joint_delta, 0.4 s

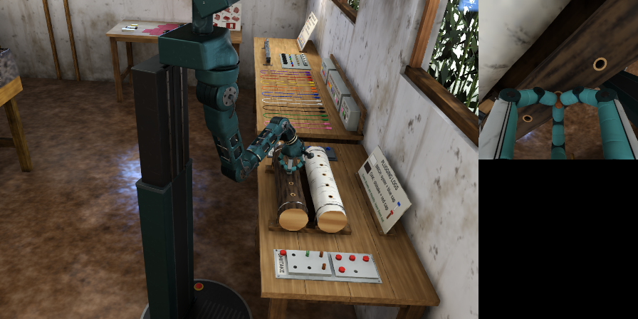R joints -67 12 107 -19 -83 -154, 272 367 136, 0 0 -100, -80 -61 0, 7, tips 0 -11 135, 11 6 135, -10 6 136. Torso joints 764. Base. Camera 533 -1090 1063, -27 81 -51, 94 35 5

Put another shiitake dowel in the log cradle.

R500497494500509503493t500504498i493496494m508495495 B500500500
